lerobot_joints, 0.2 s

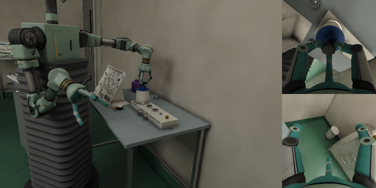R joints 4 -1 9 139 29 -96 113, 497 -275 238, 88 -12 -46, -11 -99 5, 142, tips 0 -82 147, 71 41 147, -71 41 147. L joints 79 63 -86 95 -126 107 27, 465 407 208, -8 -2 -100, 87 49 -8, 33, tips 0 23 145, 21 -13 146, -23 -12 146. Torso joints 482. Base. Camera 957 -920 547, -34 89 -29, 93 37 5
{"right_j1.pos": 4.2, "right_j2.pos": -1.5, "right_j3.pos": 9.2, "right_j4.pos": 139.0, "right_j5.pos": 29.3, "right_j6.pos": -95.9, "right_j7.pos": 113.2, "right_grip.pos": 100, "right_thumb_x.pos": 0.0, "right_thumb_y.pos": -81.8, "right_thumb_z.pos": 146.7, "right_index_x.pos": 70.7, "right_index_y.pos": 40.8, "right_index_z.pos": 146.7, "right_middle_x.pos": -70.7, "right_middle_y.pos": 40.8, "right_middle_z.pos": 146.7, "left_j1.pos": 79.1, "left_j2.pos": 63.3, "left_j3.pos": -85.8, "left_j4.pos": 95.3, "left_j5.pos": -126.4, "left_j6.pos": 106.9, "left_j7.pos": 27.0, "left_grip.pos": 23, "left_thumb_x.pos": 0.0, "left_thumb_y.pos": 23.0, "left_thumb_z.pos": 145.5, "left_index_x.pos": 21.0, "left_index_y.pos": -13.0, "left_index_z.pos": 146.3, "left_middle_x.pos": -23.1, "left_middle_y.pos": -12.3, "left_middle_z.pos": 146.5, "t1.pos": 481.9, "forward.pos": 0.0, "left.pos": 0.0, "turn_left.pos": 0.0}

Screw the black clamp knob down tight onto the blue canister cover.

{"right_j1.pos": 4.1, "right_j2.pos": -1.5, "right_j3.pos": 9.1, "right_j4.pos": 139.1, "right_j5.pos": 29.4, "right_j6.pos": -95.9, "right_j7.pos": 113.2, "right_grip.pos": 100, "right_thumb_x.pos": 0.0, "right_thumb_y.pos": -81.8, "right_thumb_z.pos": 146.7, "right_index_x.pos": 70.7, "right_index_y.pos": 40.8, "right_index_z.pos": 146.8, "right_middle_x.pos": -70.7, "right_middle_y.pos": 40.8, "right_middle_z.pos": 146.8, "left_j1.pos": 82.2, "left_j2.pos": 63.6, "left_j3.pos": -90.2, "left_j4.pos": 95.6, "left_j5.pos": -123.6, "left_j6.pos": 104.4, "left_j7.pos": -8.3, "left_grip.pos": 13, "left_thumb_x.pos": 0.0, "left_thumb_y.pos": 10.6, "left_thumb_z.pos": 141.5, "left_index_x.pos": 6.2, "left_index_y.pos": -2.8, "left_index_z.pos": 138.8, "left_middle_x.pos": -5.1, "left_middle_y.pos": -5.2, "left_middle_z.pos": 138.3, "t1.pos": 481.9, "forward.pos": -0.1, "left.pos": 0.0, "turn_left.pos": 0.0}
